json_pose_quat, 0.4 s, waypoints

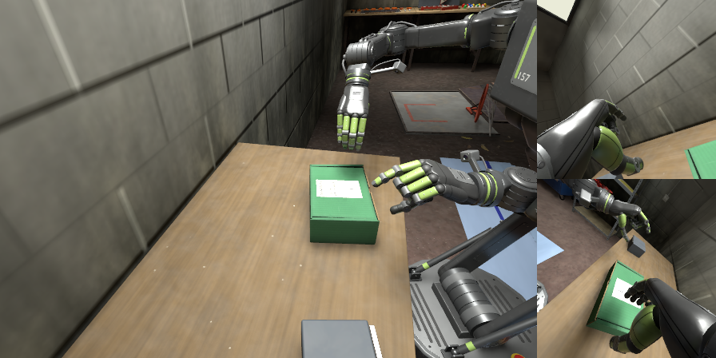R 461 -90 966, 1 1 -100, 29 96 1, 72, tips 15 3 124, 21 90 125, 4 90 125, -12 91 122, -27 91 109. L 480 206 995, 85 -7 -53, -53 -9 -84, 49, tips 15 -3 124, 15 -90 126, 7 -44 74, -10 -40 66, -21 -39 60. Base. Camera 691 654 1356, 2 -83 -56, -100 2 -6
{"right": {"position": [0.461, -0.090, 0.966], "rotation": [0.003, 0.149, 0.989, 0.006], "gripper": 0.072, "thumb": [0.015, 0.003, 0.124], "index": [0.021, 0.090, 0.125], "middle": [0.004, 0.090, 0.125], "ring": [-0.012, 0.091, 0.122], "little": [-0.027, 0.091, 0.109]}, "left": {"position": [0.480, 0.206, 0.995], "rotation": [0.305, -0.634, 0.601, -0.380], "gripper": 0.049, "thumb": [0.015, -0.003, 0.124], "index": [0.015, -0.090, 0.126], "middle": [0.007, -0.044, 0.074], "ring": [-0.010, -0.040, 0.066], "little": [-0.021, -0.039, 0.060]}, "base": [0.000, 0.000, 0.000]}

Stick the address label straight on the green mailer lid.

{"right": {"position": [0.448, -0.153, 0.975], "rotation": [0.000, 0.148, 0.989, 0.004], "ring": [-0.012, 0.092, 0.122], "little": [-0.027, 0.093, 0.108]}, "left": {"rotation": [0.304, -0.635, 0.600, -0.380], "index": [0.015, -0.091, 0.126], "middle": [0.007, -0.043, 0.074]}}
